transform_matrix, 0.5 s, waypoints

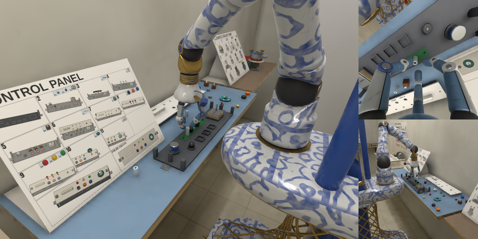R 361 75 62, 0 0 -100, 88 48 0, 25, tips 0 -21 146, 18 10 146, -17 10 146. Base. Camera 56 663 433, 43 -76 -48, -86 -51 3
matrix: -0.480 0.877 0.001 0.361 0.877 0.480 0.003 0.075 0.002 0.003 -1.000 0.062; gripper: 0.025; thumb: 0.000 -0.021 0.146; index: 0.018 0.010 0.146; middle: -0.017 0.010 0.146
base: 0.000 0.000 0.000

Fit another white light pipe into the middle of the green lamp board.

matrix: -0.158 0.987 -0.001 0.379 0.987 0.158 -0.004 0.272 -0.004 -0.002 -1.000 0.077; middle: -0.018 0.011 0.146
